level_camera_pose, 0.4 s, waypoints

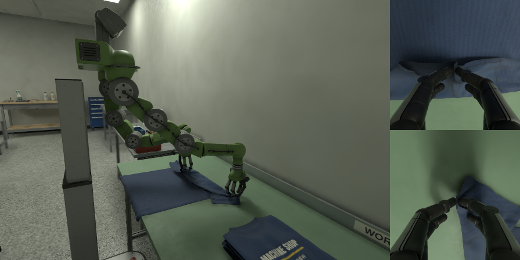R 246 585 1028, 5 100 3, -88 6 -48, 0, tips 18 -3 143, 18 13 145, -18 31 146, -18 -24 146. L -49 534 1247, 6 100 3, -48 0 87, 0, tips 18 7 147, 18 -8 148, -18 -29 147, -18 29 147. Base. Camera 1435, 1 22 98, 100 -3 0
R562646507505600503412506452000t500500500i500500500m500500500r500500500 L488634562506600503452500587000t500500500i500500500m500500500r500500500 B500500500

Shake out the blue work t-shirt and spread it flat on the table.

Rt500506497i500486494 L492626566507600504452500587000t500464473i500551456
